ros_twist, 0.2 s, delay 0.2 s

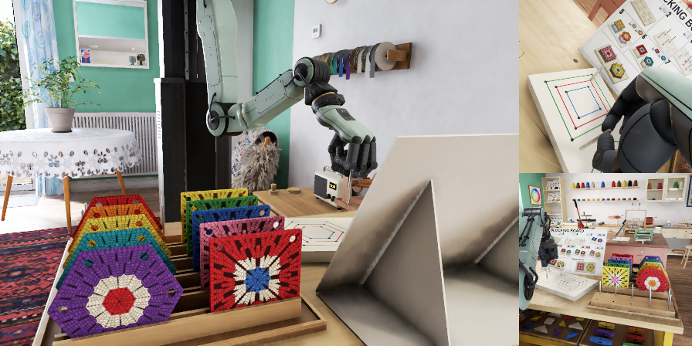R 551 127 126, -1 -2 -100, 99 16 -1, 0, tips 22 44 129, 25 66 131, 8 52 85, -13 49 76. Camera 1164 -453 304, -85 48 -20, 49 87 2

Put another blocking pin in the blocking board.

twist: {linear: {x: 0.147, y: 0.193, z: -0.008}, angular: {x: 0.02, y: 0.01, z: 0.45}}
gripper: {position: 0.000}
thumb: {thumb_x: 0.000, thumb_y: 0.000, thumb_z: 0.000}
index: {index_x: 0.000, index_y: 0.000, index_z: 0.000}
middle: {middle_x: 0.000, middle_y: 0.000, middle_z: 0.000}
ring: {ring_x: 0.000, ring_y: 0.000, ring_z: 0.000}
